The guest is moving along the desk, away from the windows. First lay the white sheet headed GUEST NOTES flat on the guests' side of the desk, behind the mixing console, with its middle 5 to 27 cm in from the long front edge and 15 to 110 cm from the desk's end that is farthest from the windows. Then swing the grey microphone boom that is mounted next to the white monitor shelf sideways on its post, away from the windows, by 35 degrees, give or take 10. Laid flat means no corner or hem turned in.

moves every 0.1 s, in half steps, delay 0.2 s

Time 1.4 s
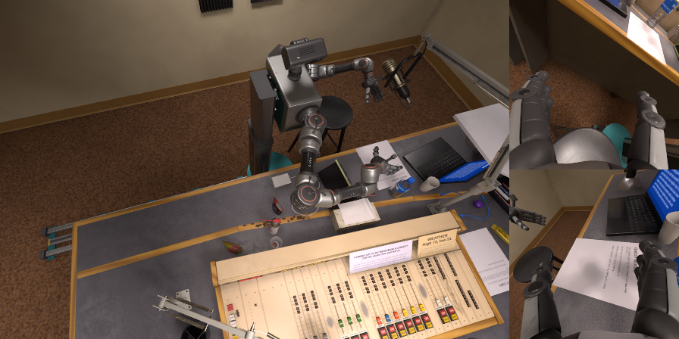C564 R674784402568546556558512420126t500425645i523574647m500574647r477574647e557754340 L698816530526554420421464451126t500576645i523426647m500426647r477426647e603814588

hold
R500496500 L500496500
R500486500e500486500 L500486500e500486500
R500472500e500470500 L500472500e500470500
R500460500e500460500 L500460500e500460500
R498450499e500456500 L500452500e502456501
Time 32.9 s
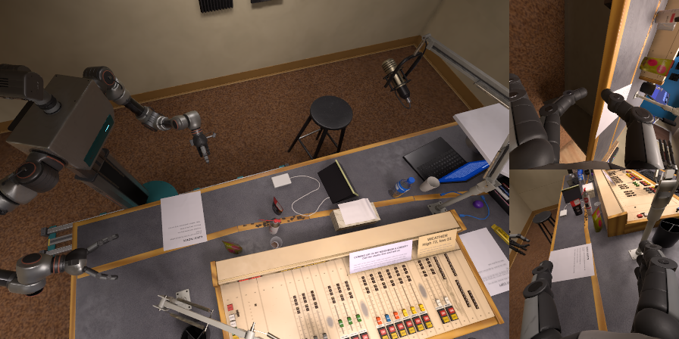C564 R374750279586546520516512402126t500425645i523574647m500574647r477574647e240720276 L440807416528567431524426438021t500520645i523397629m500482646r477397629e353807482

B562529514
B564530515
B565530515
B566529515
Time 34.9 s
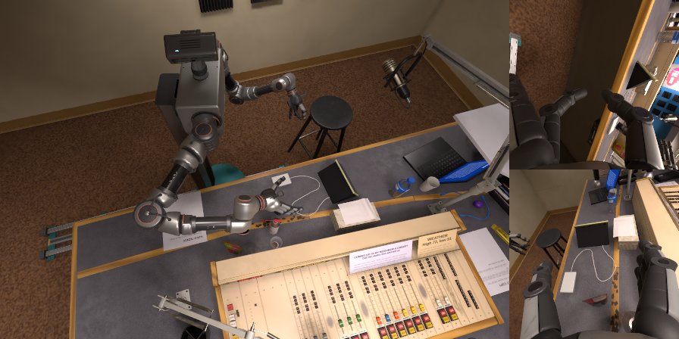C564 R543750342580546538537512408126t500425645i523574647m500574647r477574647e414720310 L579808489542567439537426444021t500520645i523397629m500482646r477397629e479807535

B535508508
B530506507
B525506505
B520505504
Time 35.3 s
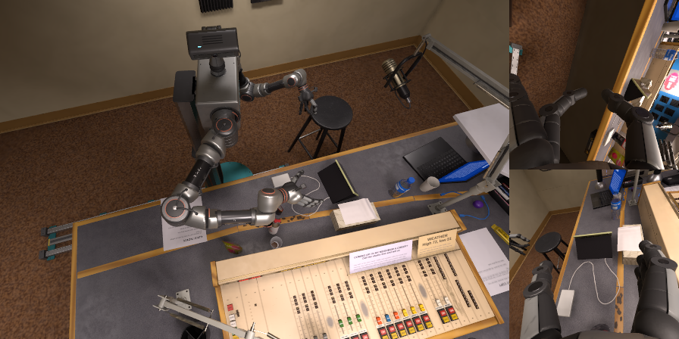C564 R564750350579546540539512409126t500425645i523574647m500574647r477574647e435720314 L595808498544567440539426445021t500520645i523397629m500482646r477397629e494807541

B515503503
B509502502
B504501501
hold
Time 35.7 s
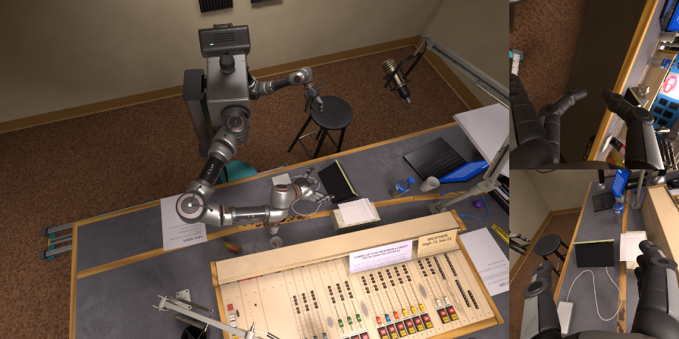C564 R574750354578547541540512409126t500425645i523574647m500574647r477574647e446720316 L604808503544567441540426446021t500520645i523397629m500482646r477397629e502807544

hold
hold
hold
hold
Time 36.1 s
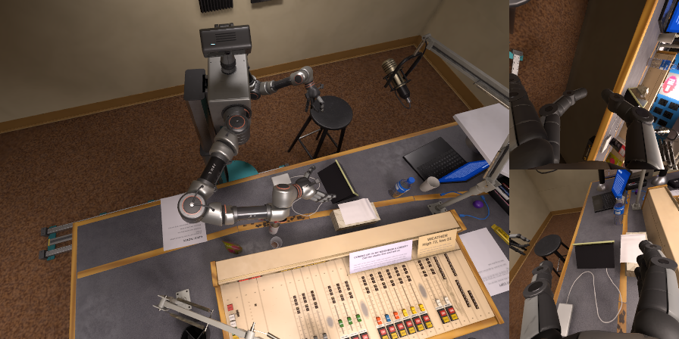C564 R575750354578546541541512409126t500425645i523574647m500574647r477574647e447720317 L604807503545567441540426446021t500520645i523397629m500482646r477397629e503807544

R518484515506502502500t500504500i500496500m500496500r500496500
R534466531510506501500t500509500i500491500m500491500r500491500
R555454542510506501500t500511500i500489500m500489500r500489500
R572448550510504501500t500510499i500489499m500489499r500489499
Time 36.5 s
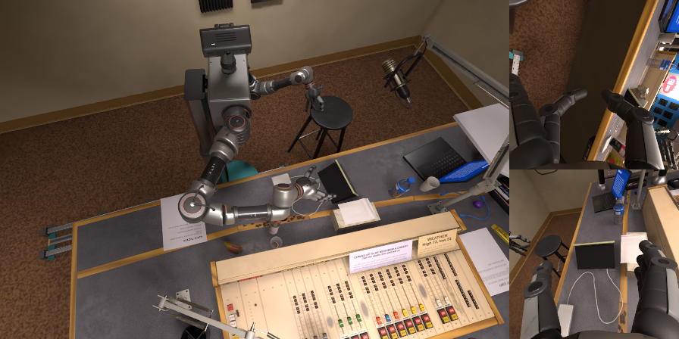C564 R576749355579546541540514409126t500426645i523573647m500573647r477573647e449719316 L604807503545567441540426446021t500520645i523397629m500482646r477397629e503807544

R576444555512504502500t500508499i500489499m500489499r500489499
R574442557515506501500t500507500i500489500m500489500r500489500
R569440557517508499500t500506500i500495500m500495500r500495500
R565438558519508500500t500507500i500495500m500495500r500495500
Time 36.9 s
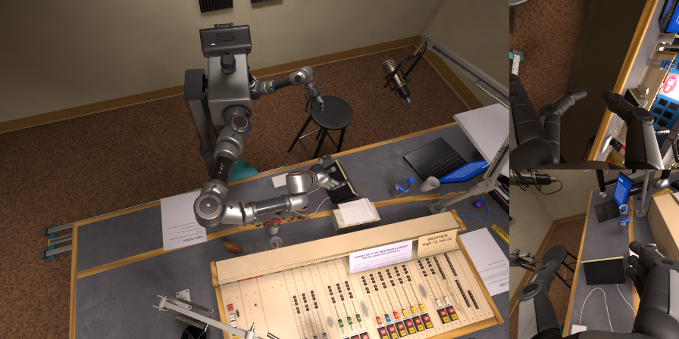C564 R591738365579544542536522409103t500438645i523558647m500558647r477558647e467710311 L605808503545567441540426446021t500520645i523397629m500482646r477397629e503807544

R565436558519510500500i500499500m500499500r500499500
R565434558520510498500t500504500i500494500m500494500r500494500
R562434559522510497500t500499499i500499500m500499500r500499500
R560434560524510498500t500503500
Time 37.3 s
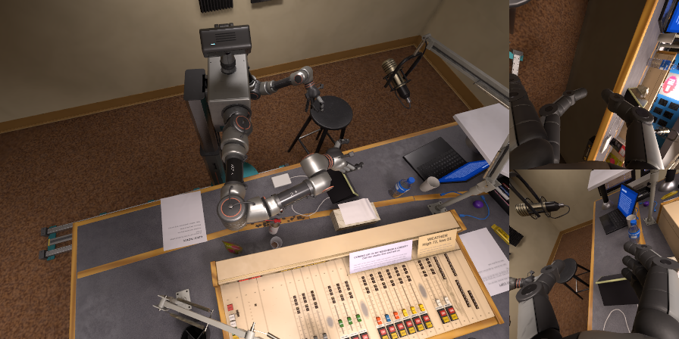C564 R605725378582539543531534411089t500445645i523551646m500551646r477551646e488711309 L604807503545567441540426446021t500520645i523397629m500482646r477397629e503807544

R559432562523510499500t500511500i500495500m500495500r500495500e616538527
R557432562525510500500t500503500i500501500m500501500r500501500
R555432563528510499500i500501500m500501500r500501500
R555432563528510499500
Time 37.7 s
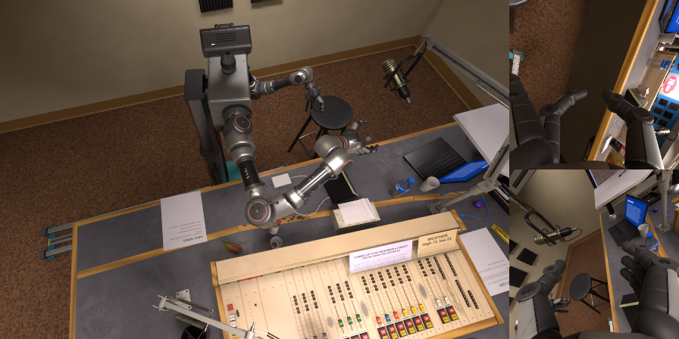C564 R619710391585530543525548416084t500448645i523549646m500549646r477549646e513722313 L605807503545567441540426446021t500520645i523397629m500482646r477397629e503807544

R553432562530510500500
R551432562534510501500
R551430562535510501500
R551430562535508501500
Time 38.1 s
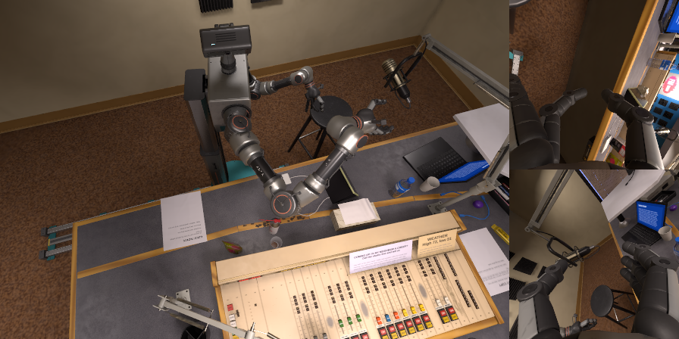C564 R631695405588521543520565427083t500449645i523550647m500550647r477550647e536724323 L605807503545567441540426446021t500520645i523397629m500482646r477397629e503807544

R548434558537508502500
R547438556537508502500
R545444553537508504500
R545448549538506507500
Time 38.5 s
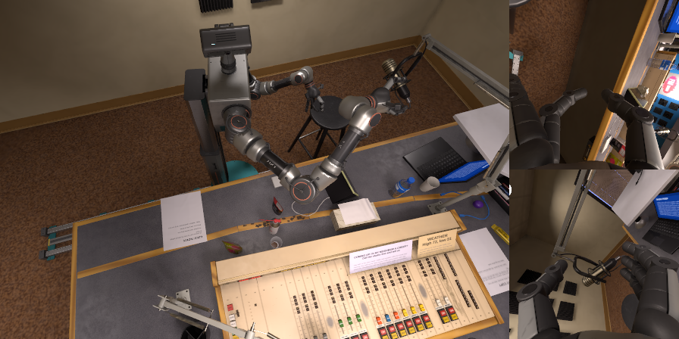C564 R643679418590512542514583446083t500449645i523550646m500550646r477550646e553722338 L605808503545567441540426446021t500520645i523397629m500482646r477397629e503807544

R544458544537506508500
R545468543535506508500
R550482538537504508500
R554490535535504508500
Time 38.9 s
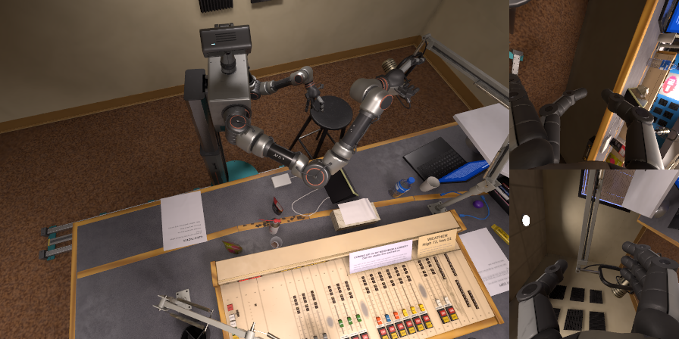C564 R653668429592505540507595471083t500449645i523550646m500550646r477550646e565719353 L605807503545567441540426446021t500520645i523397629m500482646r477397629e503807544

R552498528527504507500
R542500520520502505500
R524502510
hold
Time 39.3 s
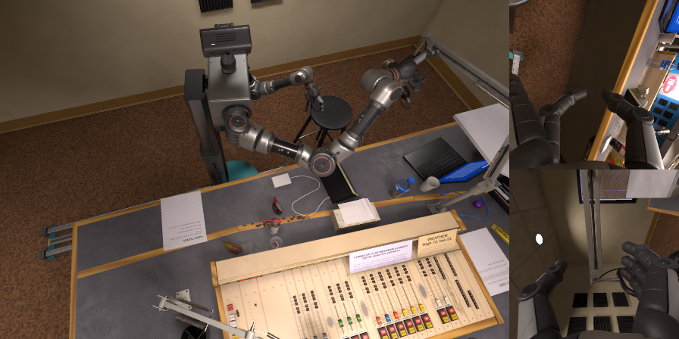C564 R664665437593501538500600495083t500449645i523550646m500550646r477550646e571720365 L605808503545567441540426446021t500520645i523397629m500482646r477397629e503808544

hold
hold
R500500500
hold
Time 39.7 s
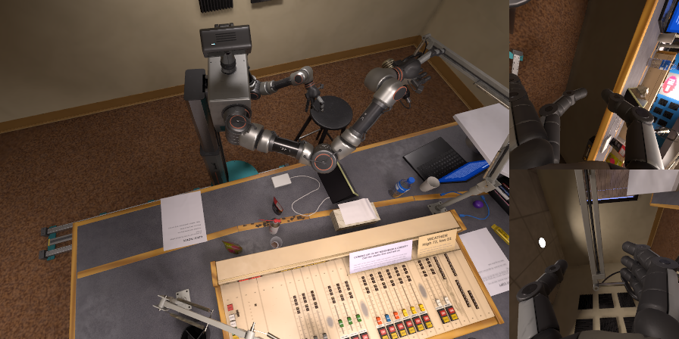C564 R667665438593500538500600500083t500449645i523550646m500550646r477550646e572720368 L604807503545567441540426446021t500520645i523397629m500482646r477397629e503808544

R513500506t500501500i500499500m500499500r500499500
R535500514t500508500i500496500m500496500r500496500
R557500524t500502500i500498500m500498500r500498500
R572500531t500504500i500495500m500495500r500495500
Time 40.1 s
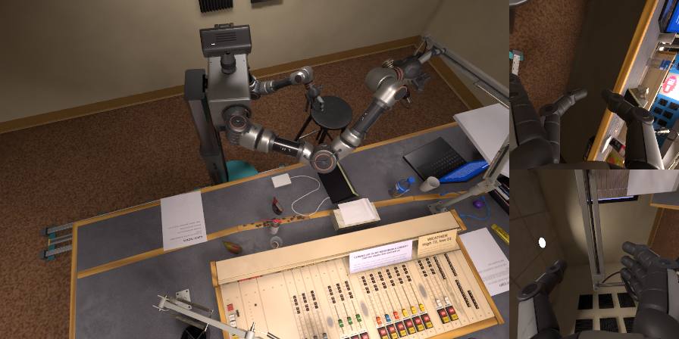C564 R668665438593500538500600499083t500449645i523550646m500550646r477550646e573720369 L604807503545567441540426446021t500520645i523397629m500482646r477397629e503808544

R574500531t500507500i500490500m500490500r500490500
R567500527t500502500i500497500m500497500r500497500
R554500522503502499500t500510499i500495500m500495500r500495500
R539498515t500500499i500497500m500497500r500497500
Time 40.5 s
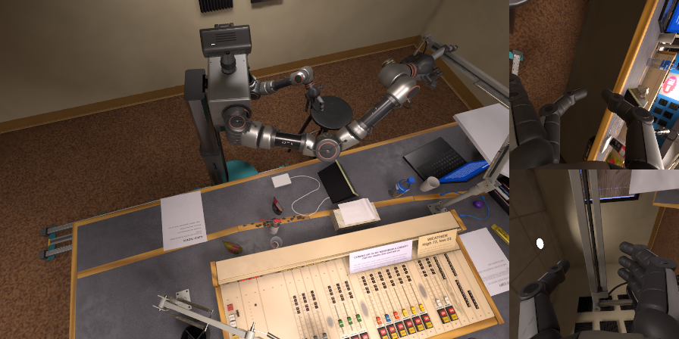C564 R683665444593501538499600499073t500454645i523544646m500544646r477544646e576715380 L605808503545567441540426446021t500520645i523397629m500482646r477397629e503808544

R526498511t500505500i500491500m500491500r500491500
R513498504t500508500i500488500m500488500r500488500
R506500500t500512500i500488500m500488500r500488500
R504500501t500512500i500488500m500488500r500488500
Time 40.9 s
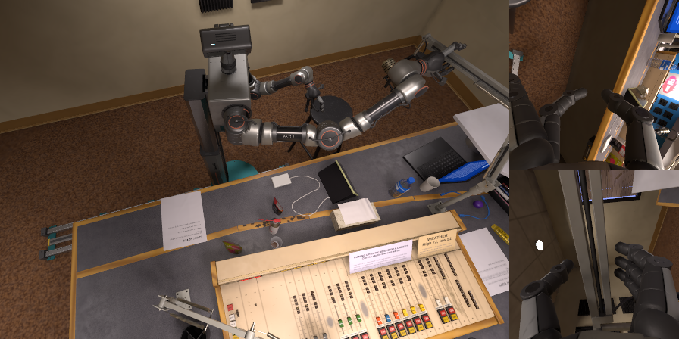C564 R692665448593500537500600500062t500458645i523538647m500538647r477538647e578710390 L604807503545567441540426446021t500520645i523397629m500482646r477397629e503808544

Rt500512500i500488500m500488500r500488500
R500500500t500512500i500495500m500495500r500495500
R493500496500498500500t500505500i500495500m500495500r500495500
R486502491500496500500t500505500
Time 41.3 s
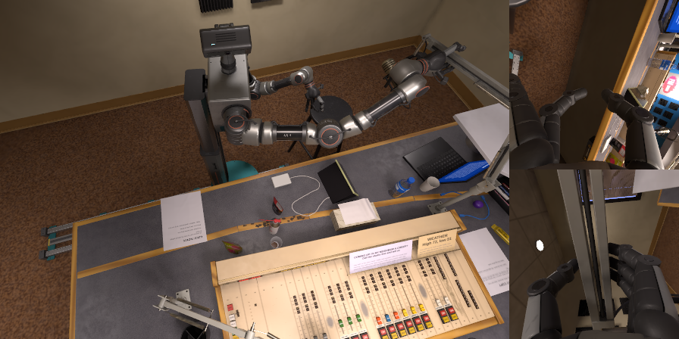C564 R693665448593500537500600500035t500471645i523524647m500524647r477524647e578709391 L604807503545567441540426446021t500520645i523397629m500482646r477397629e503808544

R472500482500492500500t500506498i500496499m500496499r500496499
R459500471500490500500t500516494i500491497m500491497r500491497
R442498459500486500500t500514496i500492498m500493498r500493498
R429500447500482500500t500512496i500493498r500495499
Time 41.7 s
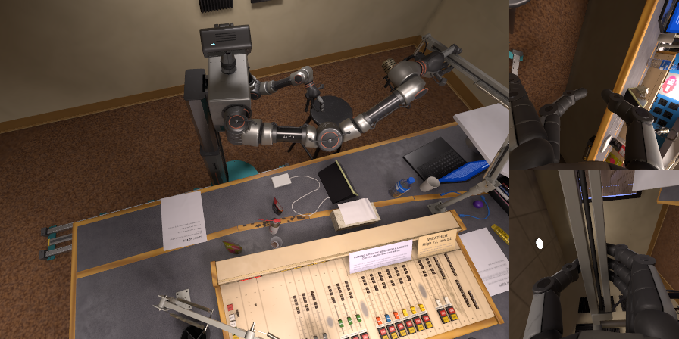C564 R690665447592500540500600500026t500477645i523520647m500520647r477519647e577712387 L605808503545567441540426446021t500520645i523397629m500482646r477397629e503808544

R424502438500478500500i500494499m500496499
R424502432500476500500t500505499i500497500m500498500r500499500
R429504429500476500500t500502500i500499500m500500501r500500501
R432504426500476500500t500499501m500501501r500501501
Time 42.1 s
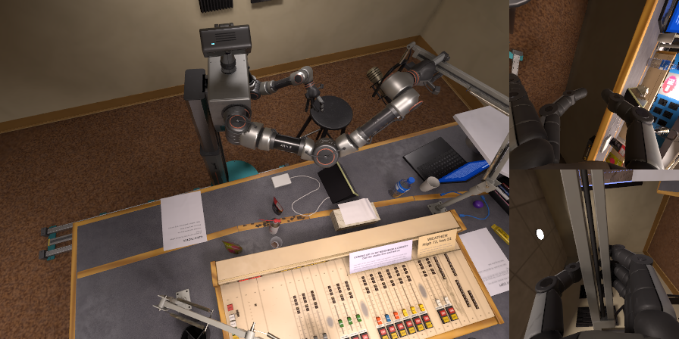C564 R676665437586500551500600500013t500483643i523515646m500514645r477513645e574720372 L604807503545567441540426446021t500520645i523397629m500482646r477397629e503807544

R435502423500476500500t500499501i500501500m500502501r500502501
R437502417500478500500t500499500
R443500418500478500500t500499500i500501500m500502500r500502500
R451500420500478500500
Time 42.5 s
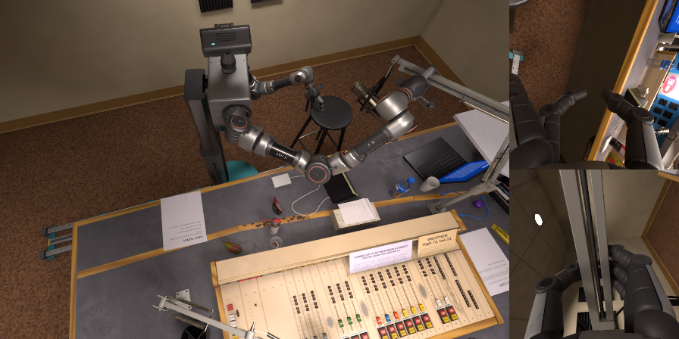C564 R660665422576500565500600500015t500482644i523515646m500514646r477514646e567727357 L605808503545567441540426446021t500520645i523397629m500482646r477397629e503808544

R462500432500482500500
R472500446500486500500i500499500
R479500461500490500500
R487500475500494500500
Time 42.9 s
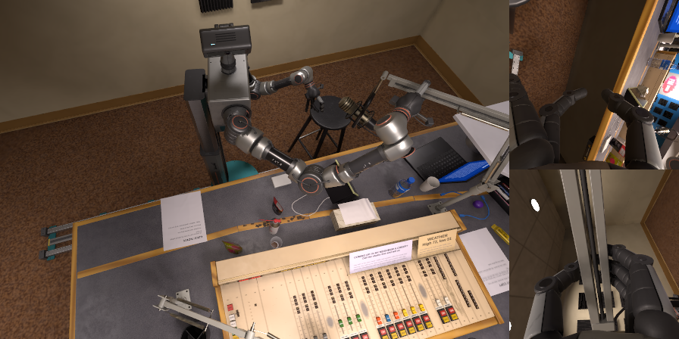C564 R649665406566500575500600500018t500480644i523517646m500516646r477516646e561731349 L604807503545567441540426446021t500520645i523397629m500482646r477397629e503808544

R494500485
Rr500500501
hold
hold
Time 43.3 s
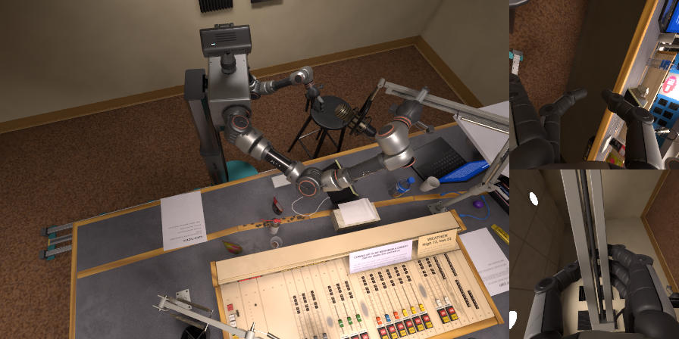C564 R646665400562500578500600500019t500480644i523517647m500516646r477516646e560731346 L605807503545567441540426446021t500520645i523397629m500482646r477397629e503808544

R502500501i500499500
Ri500500501r500500499
Rt500499500i500501500m500501500r500501499
R499500497t500498500i500502500m500502500r500502500
R497500497t500497500i500503499m500503500r500503500
R497500497t500496500i500504500m500504500r500504500
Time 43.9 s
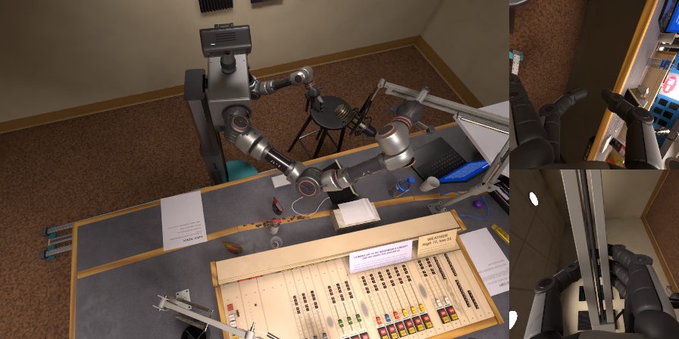C564 R646665400562500578500600500019t500480644i523517647m500516646r477516646e560731346 L604807503545567441540426446021t500520645i523397629m500482646r477397629e503808544

R496500494t500491500i500510500m500510500r500510500
R494500492t500486501i500515500m500515501r500515501
R487500483t500482501i500518500m500518501r500519501
R476500471t500482500i500517499m500518500r500518500
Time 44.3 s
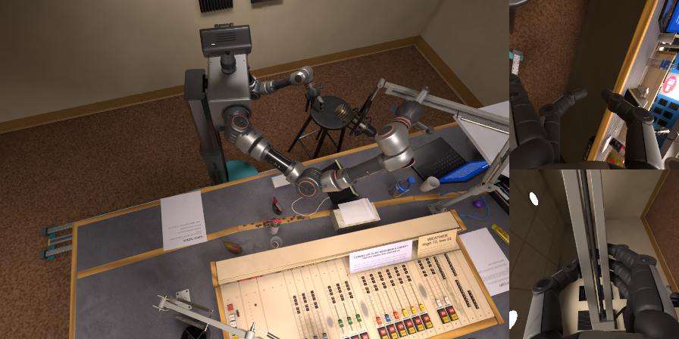C564 R645665399562500578500600500028t500476645i523522647m500521646r477521646e559731346 L605807503545567441540426446021t500520645i523397629m500482646r477397629e503808544

R463500454t500488500i500511500
R451500439500498500500
R446500429m500503500r500503500
R445500431i500501500
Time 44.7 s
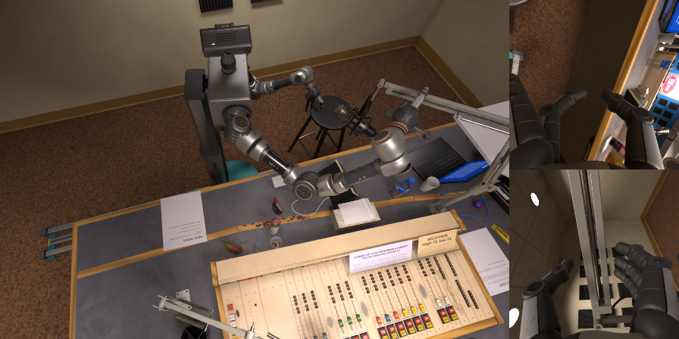C564 R640665393563500578500600500066t500457645i523541647m500541647r477541647e555732341 L605808503545567441540426446021t500520645i523397629m500482646r477397629e503808544

R458500444
R470500463
R486500480
hold
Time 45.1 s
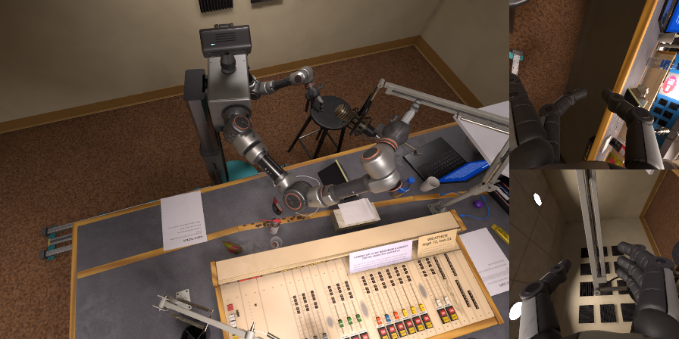C564 R629665379562500578500600500071t500455645i523543647m500544647r477543647e546734333 L604807503545567441540426446021t500520645i523397629m500482646r477397629e503808544

hold
hold
hold
hold
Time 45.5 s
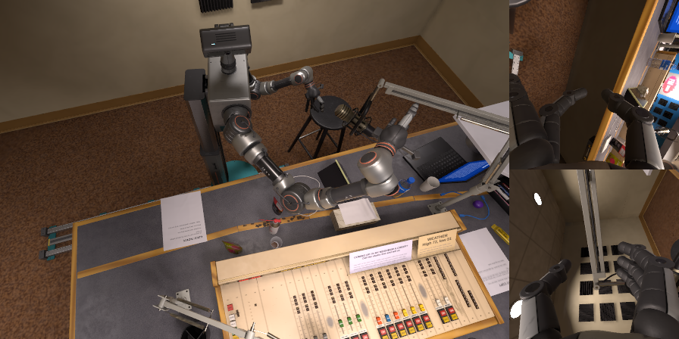C564 R627665376562500579500600500071t500455645i523544647m500544647r477543647e545734331 L605808503545567441540426446021t500520645i523397629m500482646r477397629e503808544

hold
hold
hold
hold
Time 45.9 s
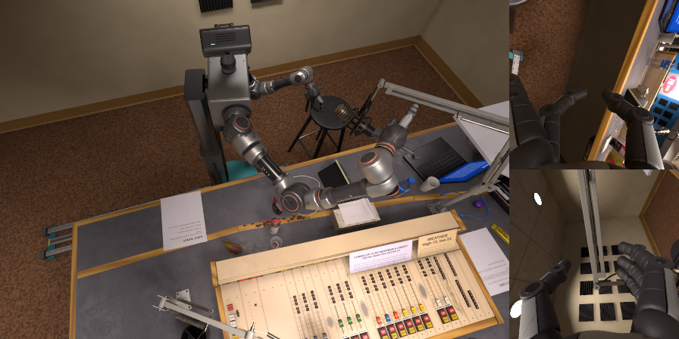C564 R627665376562500579500600500071t500455645i523544647m500544647r477543647e545734331 L604807503545567441540426446021t500520645i523397629m500482646r477397629e503808544

hold
hold
hold
hold
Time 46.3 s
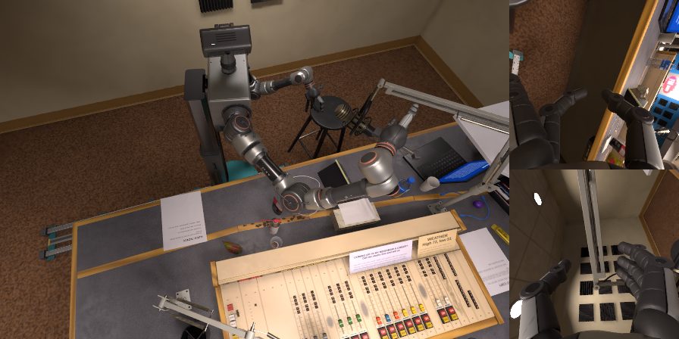C564 R627665376562500579500600500071t500455645i523544647m500544647r477543647e545734331 L605807503545567441540426446021t500520645i523397629m500482646r477397629e503808544

done
